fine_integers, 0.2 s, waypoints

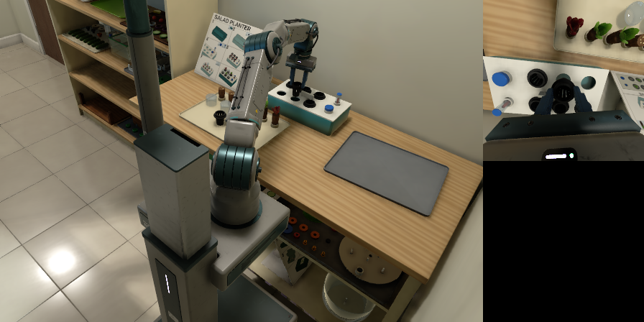R 699 219 153, -1 1 -100, -24 97 1, 39. Base. Camera -504 -473 906, 59 47 -66, 65 -76 4
69890,21944,15343,3749,-31144,-108,3917,0,0,0

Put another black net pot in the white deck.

69898,21960,14728,3742,-31146,-107,3393,-7,5,-1
